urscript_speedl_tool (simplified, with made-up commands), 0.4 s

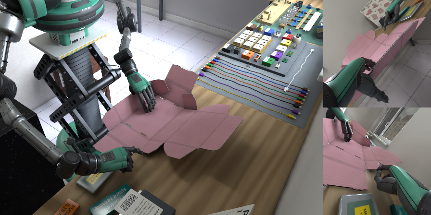R -101 762 549, 37 91 19, 80 -42 42, 0, tips 32 78 95, 29 110 121, 5 41 64, -10 37 59, -22 38 54. L -74 772 878, 18 97 -16, -54 23 81, 95, tips 15 7 124, 21 -101 125, 4 -104 125, -12 -101 121, -28 -100 105. Base. Camera 1535, 1 67 75, 100 -2 0

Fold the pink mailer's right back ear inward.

right: speedl(in_tool([0.017, 0.056, 0.035, 0.07, 0.04, -0.11]), a=5)
right: rq_move(255)
right: set_thumb([0.000, 0.000, 0.000])
right: set_index([0.000, 0.000, 0.000])
right: set_middle([0.000, 0.000, 0.000])
right: set_ring([0.000, 0.000, 0.000])
right: set_little([0.000, 0.000, 0.000])
left: speedl(in_tool([0.000, 0.000, 0.000, 0.00, 0.00, 0.00]), a=5)
left: rq_move(47)
left: set_thumb([0.000, 0.000, 0.000])
left: set_index([0.000, 0.000, 0.000])
left: set_middle([0.002, 0.005, -0.001])
left: set_ring([0.000, 0.000, 0.000])
left: set_little([0.000, 0.000, 0.000])
set_base([0.000, 0.000, -0.002])
